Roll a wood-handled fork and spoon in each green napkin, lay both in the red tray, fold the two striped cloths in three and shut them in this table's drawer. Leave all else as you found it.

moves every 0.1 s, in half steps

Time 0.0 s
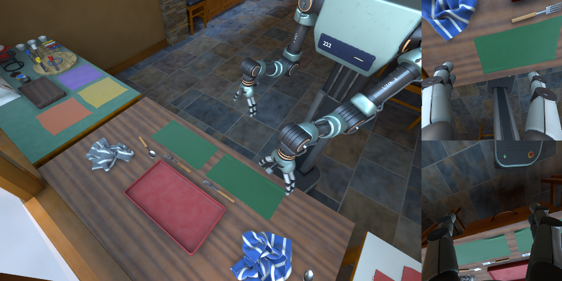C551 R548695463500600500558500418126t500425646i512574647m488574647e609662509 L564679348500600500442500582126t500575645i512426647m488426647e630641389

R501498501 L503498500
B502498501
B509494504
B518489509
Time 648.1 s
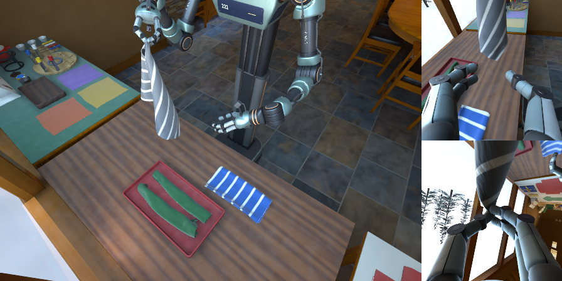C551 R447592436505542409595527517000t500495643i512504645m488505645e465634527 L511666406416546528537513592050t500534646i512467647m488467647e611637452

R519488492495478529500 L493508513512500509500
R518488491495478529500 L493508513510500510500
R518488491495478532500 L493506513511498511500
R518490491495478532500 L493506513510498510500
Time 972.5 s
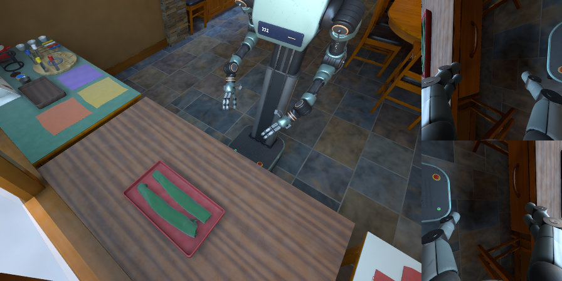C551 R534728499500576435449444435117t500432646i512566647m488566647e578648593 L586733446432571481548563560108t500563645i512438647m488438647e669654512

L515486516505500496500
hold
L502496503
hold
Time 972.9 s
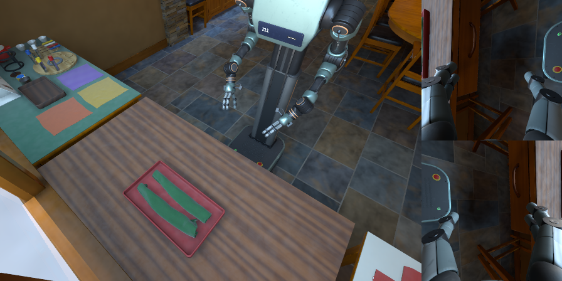C551 R534728499500576435449444435121t500431646i512568647m488568647e578648593 L587732448433572482549562561120t500569645i512432647m488432647e670652513

hold
hold
hold
hold
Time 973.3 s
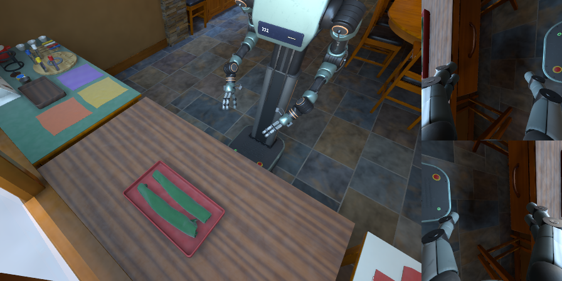C551 R534728499500576435449444435121t500431646i512568647m488568647e578648593 L587732448433572482549562561120t500569645i512432647m488432647e670652513

hold
hold
hold
hold
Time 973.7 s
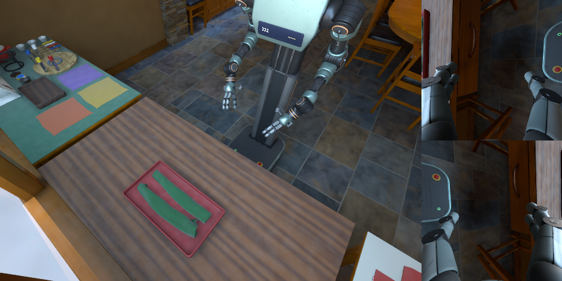C551 R534728499500576435449444435121t500431646i512568647m488568647e578648593 L587732448433572482549562561120t500569645i512432647m488432647e670652513

done
